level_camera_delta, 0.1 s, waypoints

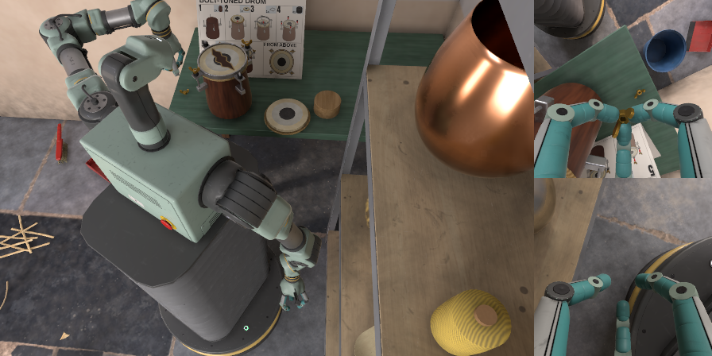R 36 1506 352, 2 91 -42, -94 15 30, 36, tips 0 -26 146, 22 13 147, -22 13 147. L -370 900 1021, 0 100 -1, -100 0 9, 10, tips 0 15 131, 12 -7 132, -10 -5 131. Base. Camera 1839, -4 85 53, 100 4 0

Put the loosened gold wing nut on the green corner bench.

R500500500500500500499t500500501i501500500m500500500 L496566502501506500490t500496498i491507493m507501496 B500500500
